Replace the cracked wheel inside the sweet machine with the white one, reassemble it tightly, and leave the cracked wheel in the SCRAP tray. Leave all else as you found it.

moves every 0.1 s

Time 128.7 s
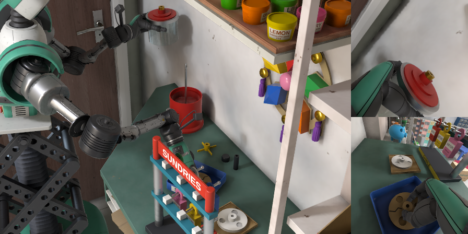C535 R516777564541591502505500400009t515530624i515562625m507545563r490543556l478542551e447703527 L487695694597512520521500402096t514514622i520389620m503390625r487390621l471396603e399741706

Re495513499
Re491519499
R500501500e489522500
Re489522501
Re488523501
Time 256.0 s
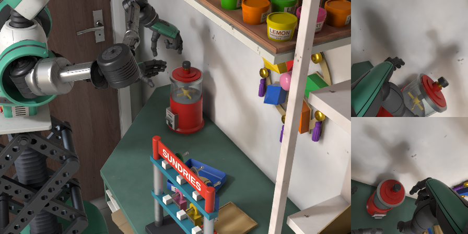C535 R493700641500600501599500515047t515504624i515589625m506544574r490540566l478539559e460662552 L487732660596517476476501403096t515533609i521373610m504373611r487373607l470377586e380749705

hold
hold
hold
hold
hold
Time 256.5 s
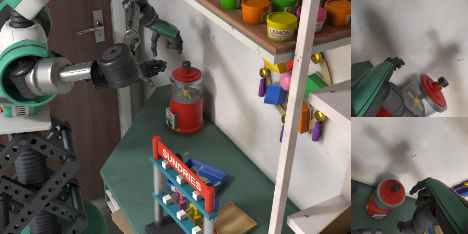C535 R493700641500600501599500515047t515504624i515589625m506544574r490540566l478539559e460662552 L487732660596517476476501403096t515533609i521373610m504373611r487373607l470377586e380749705

hold
hold
hold
hold
hold
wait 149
done
